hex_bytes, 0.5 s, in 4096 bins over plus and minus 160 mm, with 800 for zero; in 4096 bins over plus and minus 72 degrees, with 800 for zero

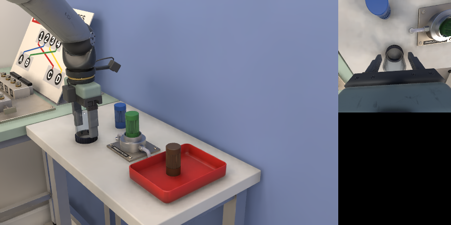R -209 408 896, 0 100 0, 60 0 -80, 75. Camera 444, 0 38 92, 100 0 0

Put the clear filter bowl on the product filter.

7FF8017FB800800800E50
